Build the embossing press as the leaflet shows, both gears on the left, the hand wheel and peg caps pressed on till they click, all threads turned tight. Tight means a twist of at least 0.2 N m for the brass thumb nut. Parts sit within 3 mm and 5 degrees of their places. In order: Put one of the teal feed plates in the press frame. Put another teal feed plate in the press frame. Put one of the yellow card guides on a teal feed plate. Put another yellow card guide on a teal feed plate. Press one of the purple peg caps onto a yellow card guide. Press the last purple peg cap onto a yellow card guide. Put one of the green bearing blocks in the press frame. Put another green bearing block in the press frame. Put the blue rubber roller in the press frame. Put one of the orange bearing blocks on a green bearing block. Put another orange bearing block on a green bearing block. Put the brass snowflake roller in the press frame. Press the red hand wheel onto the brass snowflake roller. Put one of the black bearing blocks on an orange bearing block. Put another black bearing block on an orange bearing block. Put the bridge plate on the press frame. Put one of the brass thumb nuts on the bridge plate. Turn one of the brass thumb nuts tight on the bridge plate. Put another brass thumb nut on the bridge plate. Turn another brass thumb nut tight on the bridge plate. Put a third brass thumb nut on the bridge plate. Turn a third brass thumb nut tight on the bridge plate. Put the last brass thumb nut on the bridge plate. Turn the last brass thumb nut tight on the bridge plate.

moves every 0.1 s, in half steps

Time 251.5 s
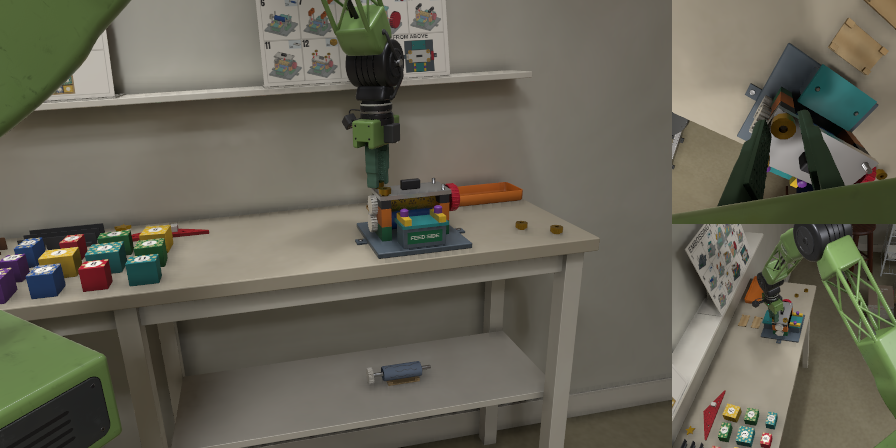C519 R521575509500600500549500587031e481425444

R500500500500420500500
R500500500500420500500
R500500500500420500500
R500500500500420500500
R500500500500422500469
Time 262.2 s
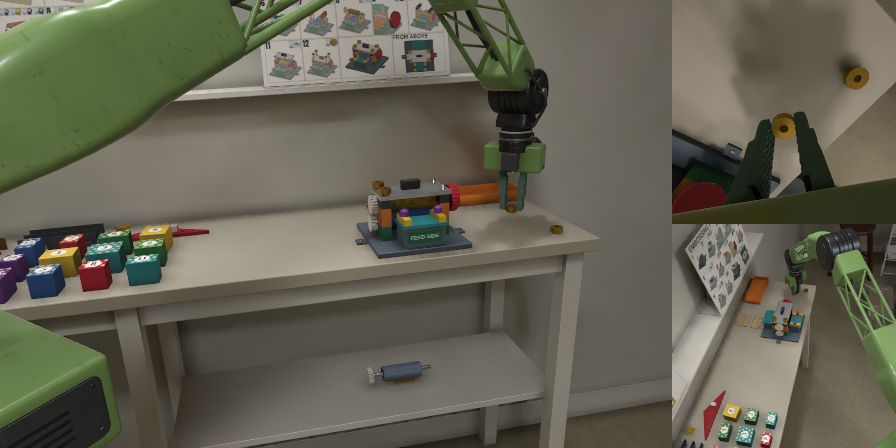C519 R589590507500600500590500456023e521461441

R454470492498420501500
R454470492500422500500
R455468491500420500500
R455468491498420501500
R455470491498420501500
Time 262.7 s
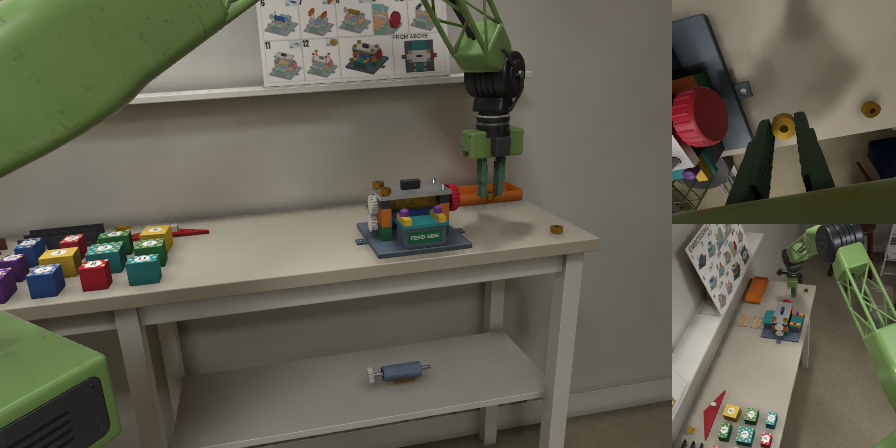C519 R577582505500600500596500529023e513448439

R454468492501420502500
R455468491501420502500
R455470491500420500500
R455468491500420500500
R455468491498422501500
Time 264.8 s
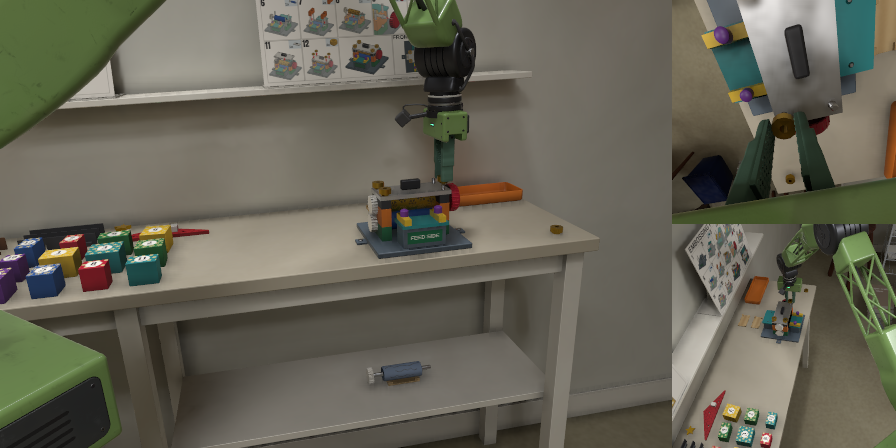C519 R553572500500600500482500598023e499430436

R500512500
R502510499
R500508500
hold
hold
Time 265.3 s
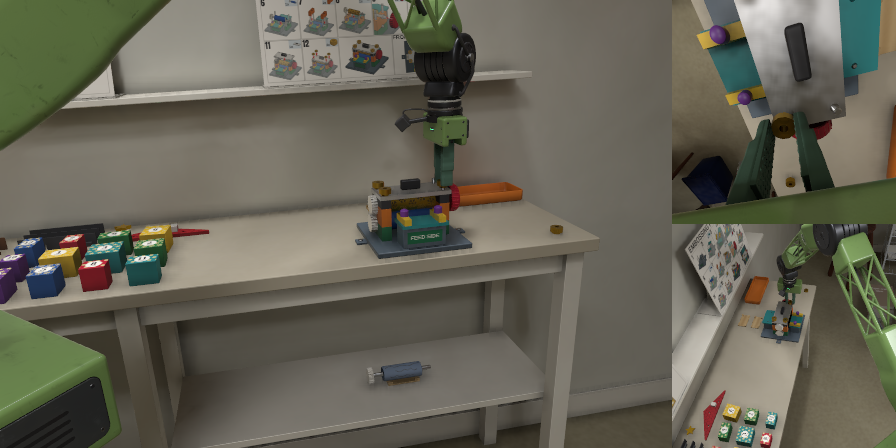C519 R553574500500600500482500598022e499431437

R500502500500534500500
R500502500500568500500
R500502500500578500500
R500502500500578500500
R500502500500580500500
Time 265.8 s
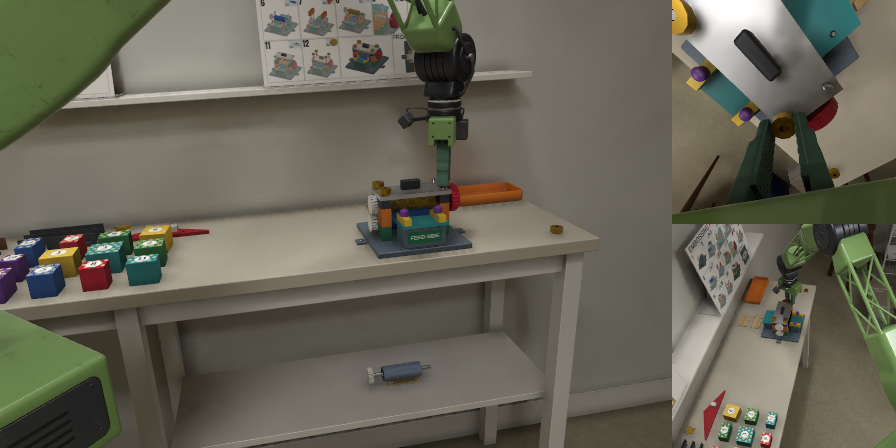C519 R553574500500600500535500594022e499431437

R498502501500580500500
R498502501500580500500
R498502501500580500500
R500502500500580500500
R500502500500580500500
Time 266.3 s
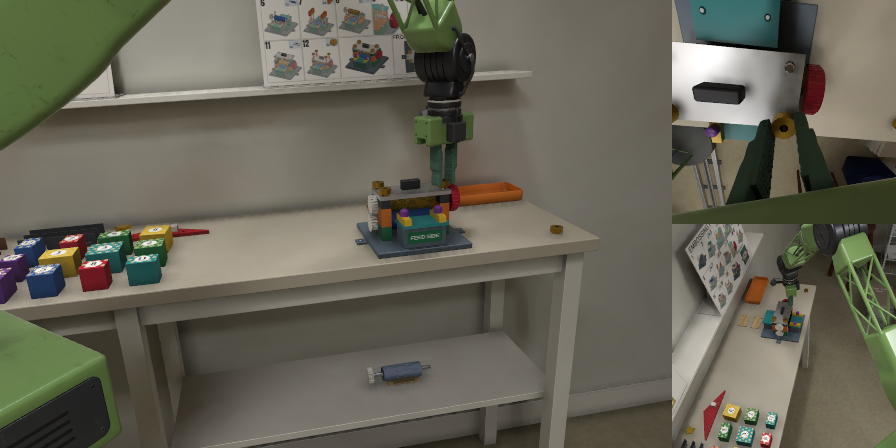C519 R553574500500600500590500544022e499431437

R500502503500580500500
R500502503500580500500
R500502503500580500500
R501502502500580500500
R501502502500578500500
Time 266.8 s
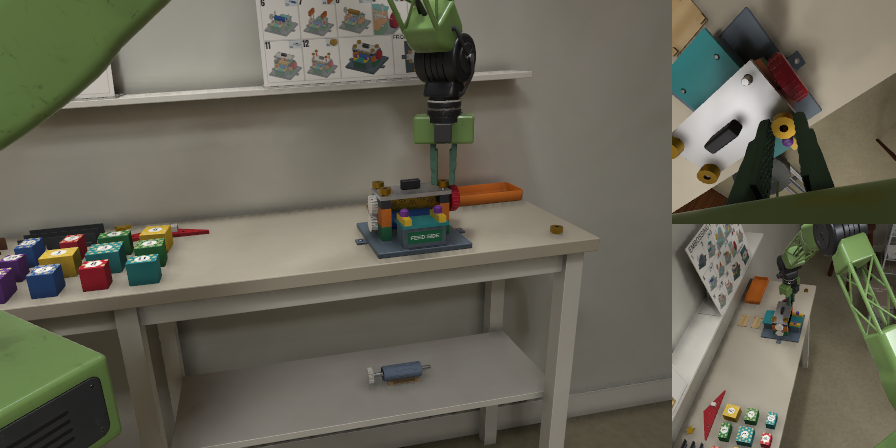C519 R553574500500600500595500470022e499431437

R501502502500578500500
R500502503500580500500
R500502503500580500500
R501502502500580500500
R501502502500580500500
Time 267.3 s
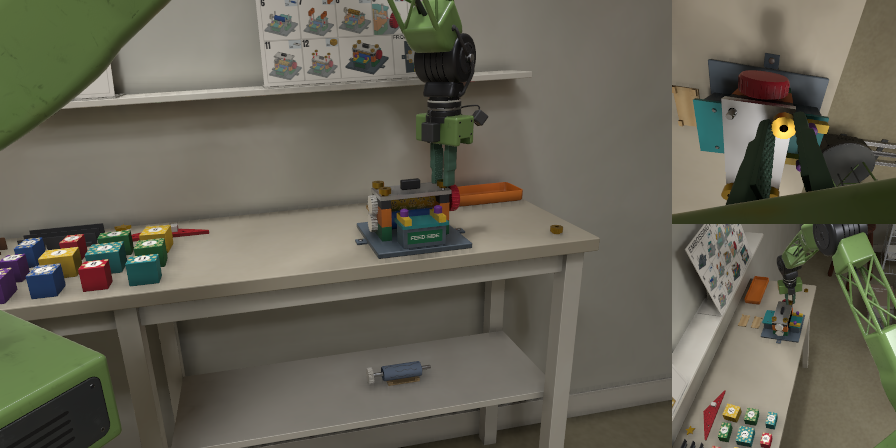C519 R553574500500600500549500413022e499431437

R501502502500580500500
R501502502500580500500
R501502502500580500500
R501502502500580500500
R501502502500580500500
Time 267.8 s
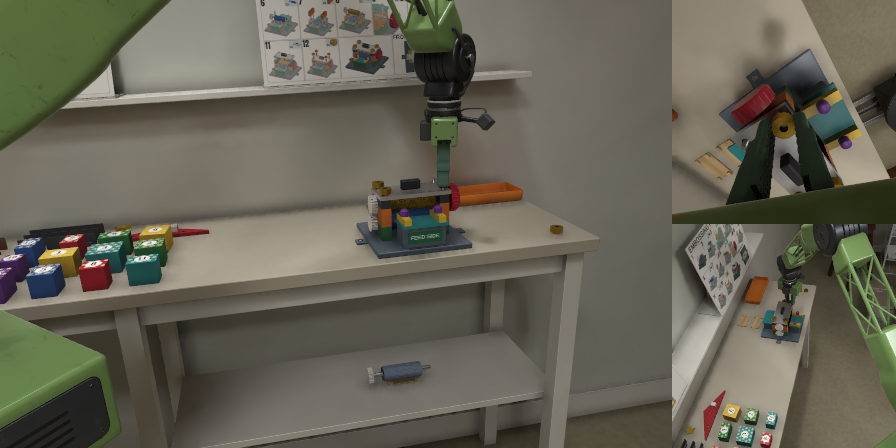C519 R553574500500600500476500403022e499431437

R501502502500580500500
R501502502500578500500
R501502502498578501500
R501502502498580501500
R503502500500580500500
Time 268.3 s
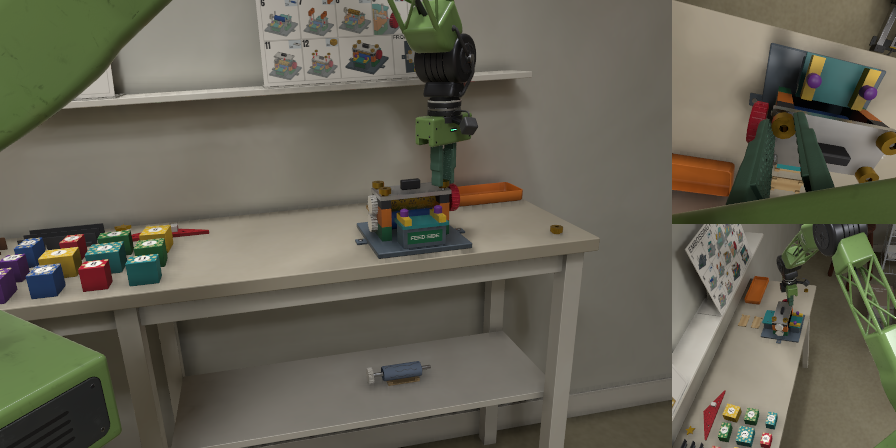C519 R553574501500600500416500446022e499431437

R503502500500580500500
R500502500500580500500
R500502500499580498500
R500502500500580500500
R500502500500580500500
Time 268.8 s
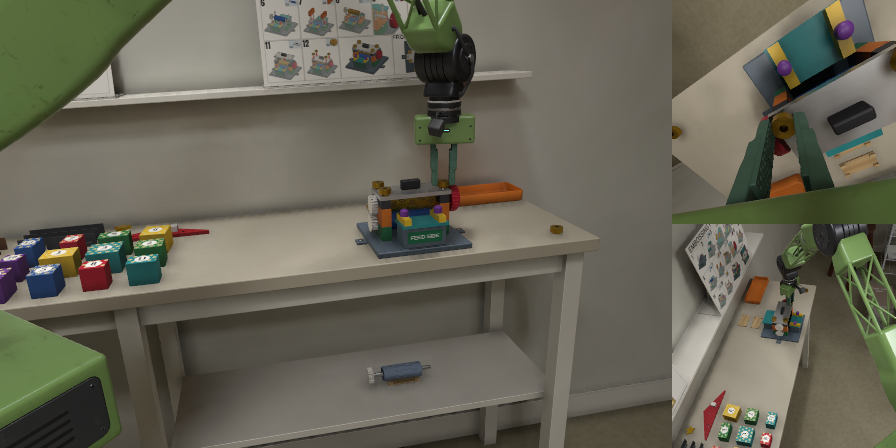C519 R553574501500600500402500518022e499431437

R502502499500566500510
R500502500500536500509
hold
hold
hold
hold
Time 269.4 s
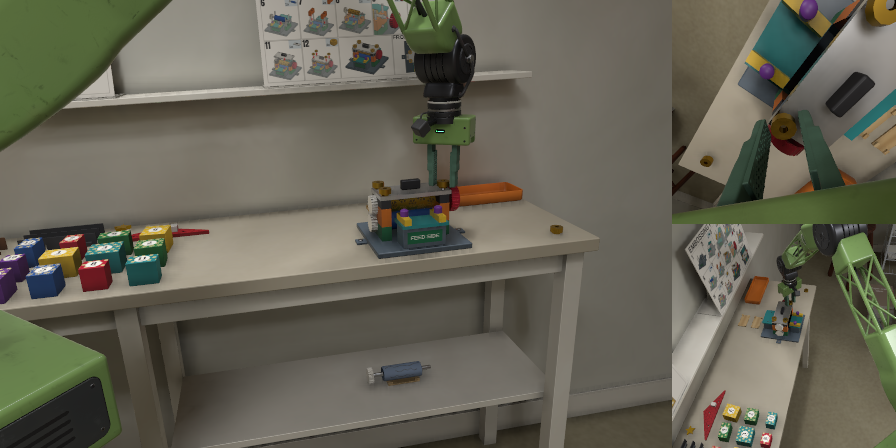C519 R553574501500600500412500547031e499431437

R500498500500466500500
R502498499500434500500
R502498499500422500500
R500500500500420500500
R500500500500420500500
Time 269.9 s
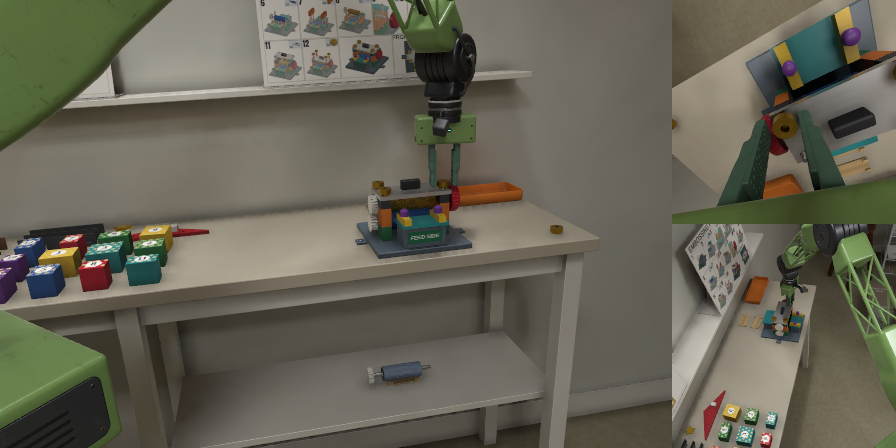C519 R553574500500600500400500495031e499431437

R500500500500420500500
R500500500500420500500
R500500500500420500500
R500500500500420500500
R500500500500420500500
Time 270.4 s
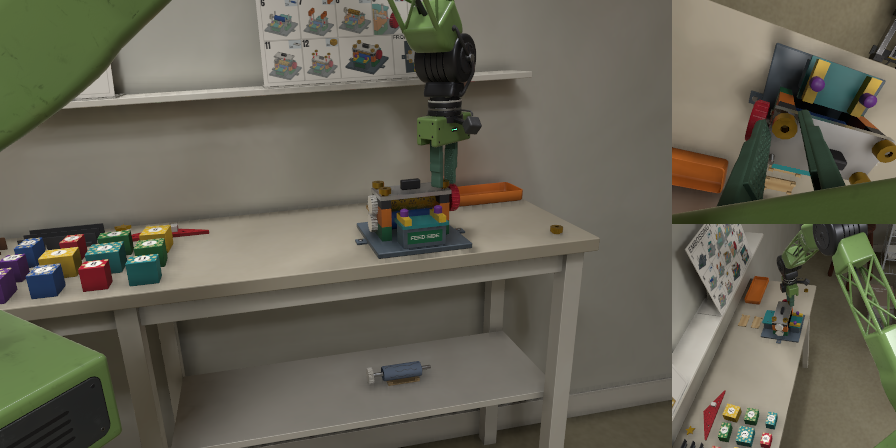C519 R553574500500600500431500427031e499431437

R500500500500420500500
R500500500500420500500
R500500500500422500500
R500500500500422500500
R500500500500420500500
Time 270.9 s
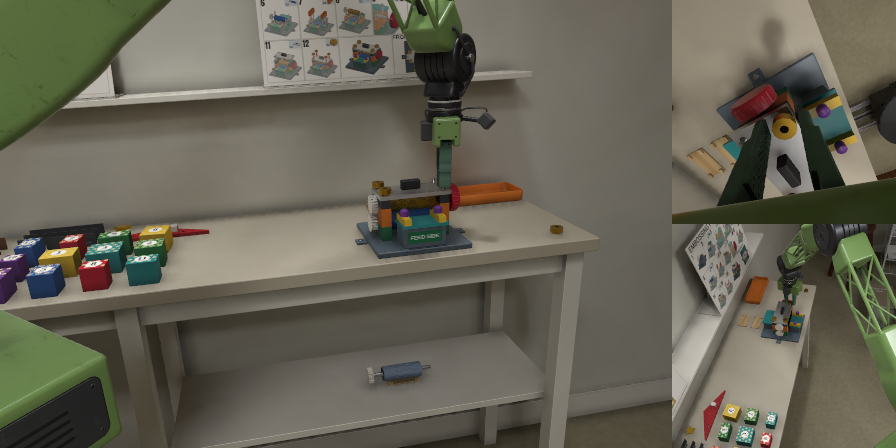C519 R553574500500600500499500400031e499431437

R500500500500420500500
R500500500500420500500
R500500500500420500500
R500500500500420500500
R500500500500420500500
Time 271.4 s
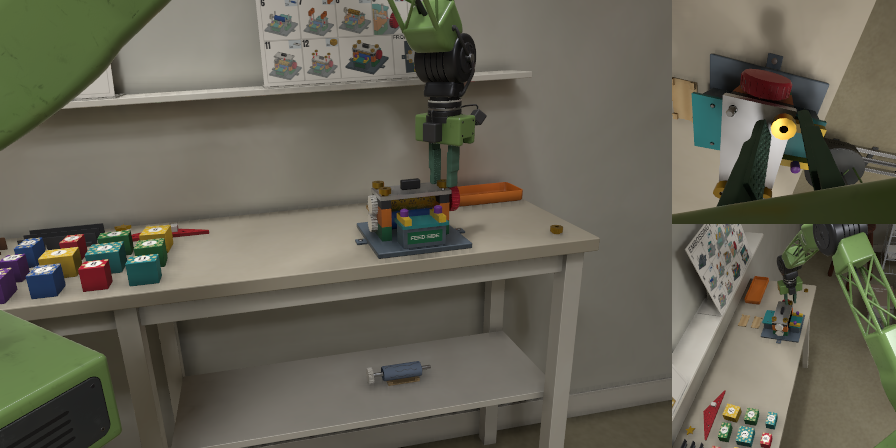C519 R553574500500600500568500427031e499431437

R500500500500420500500
R500500500500422500500
R500500500500422500500
R500500500500420500500
R500500500500420500500
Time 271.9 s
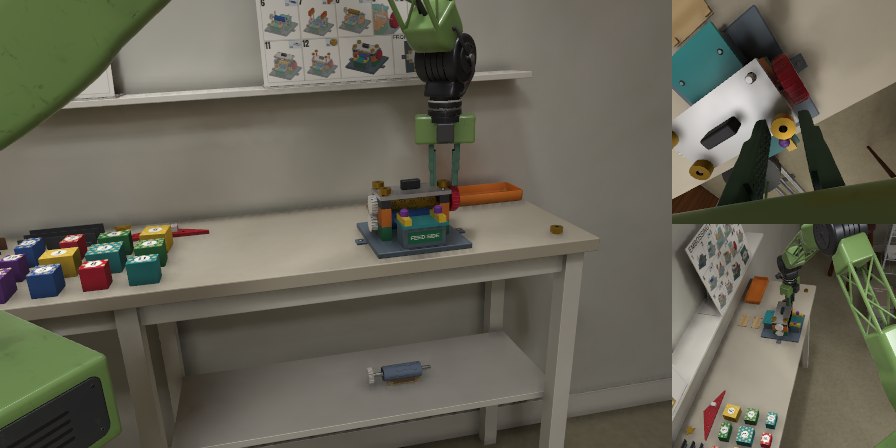C519 R553574500500600500600500494031e499431437

R500500500500420500500
R500500500500420500500
R500500500500420500500
R500500500500420500500
R500500500500420500500
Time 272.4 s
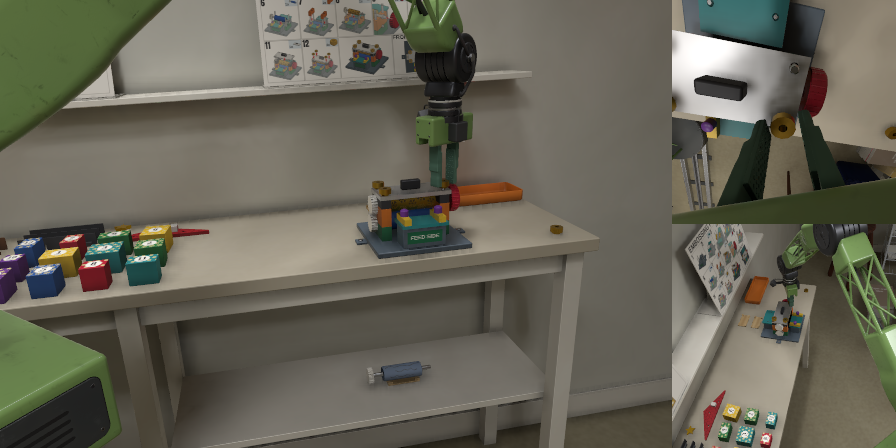C519 R553574500500600500577500564031e499431437

R500500500500422500500
R500500500500422500500
R500500500500420500500
R500500500500420500500
R500500500500420500500
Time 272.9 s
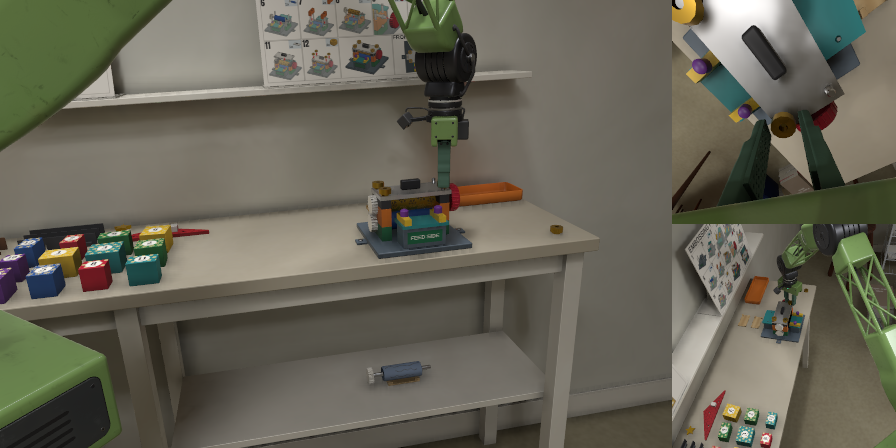C519 R553574500500600500513500599031e499431437

R500500500500420500469
R500500500500442500500
R500500500500474500500
hold
hold
